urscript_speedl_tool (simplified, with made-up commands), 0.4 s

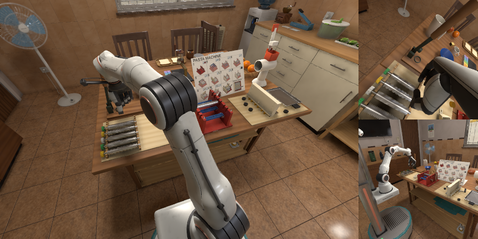R -314 553 592, 11 94 -31, -30 33 90, 13, tips 24 42 155, 24 91 157, 9 62 105, -14 57 93, -31 56 84. Base. Head -18 46. Camera 675, 0 72 70, 100 0 0

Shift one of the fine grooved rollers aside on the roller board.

speedl(in_tool([0.076, 0.055, 0.126, 0.06, -0.01, 0.01]), a=5)
rq_move(231)
set_thumb([0.000, 0.000, 0.000])
set_index([0.000, 0.000, 0.000])
set_middle([0.000, 0.000, 0.000])
set_ring([0.000, 0.000, 0.000])
set_little([0.000, 0.000, 0.000])
set_base([0.000, 0.000, 0.000])
set_head([0.00, 0.00])
